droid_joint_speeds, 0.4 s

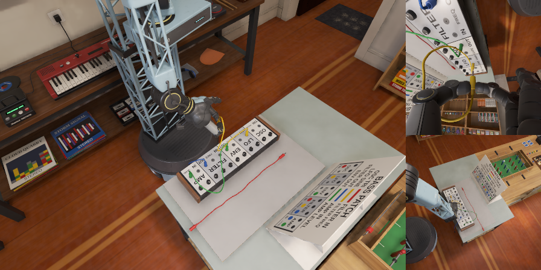R joints 42 40 5 127 -114 -40 -67, 549 -154 1002, 32 55 -77, -85 52 1, 5, tips 0 -16 157, 30 99 175, 0 12 159, -30 99 175. Torso joints 660. Base. Camera 941 -616 1787, -42 39 -82, 74 67 -6

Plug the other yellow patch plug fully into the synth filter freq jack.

[0.13, 0.09, -0.11, -0.25, -0.02, -0.22, 0.16, 1.00, 0.000, 0.000, 0.000, 0.000, 0.000, 0.000, 0.000, 0.000, 0.000, 0.000, 0.000, 0.000, 0.000, 0.000, 0.000, 0.000]
